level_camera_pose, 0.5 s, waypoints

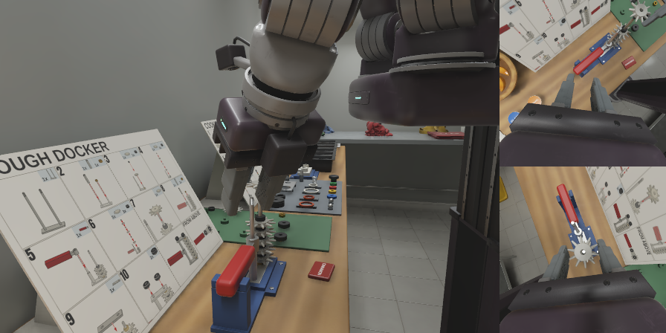R 17 147 609, -25 85 -47, -89 -1 46, 54. L -4 112 379, -23 84 49, 91 1 41, 33. Base. Camera 326, 0 19 98, 100 2 0
R504537402475585453411499546054 L499528345477584549591501541033 B500500500

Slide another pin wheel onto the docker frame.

R504539402475585453411499546042
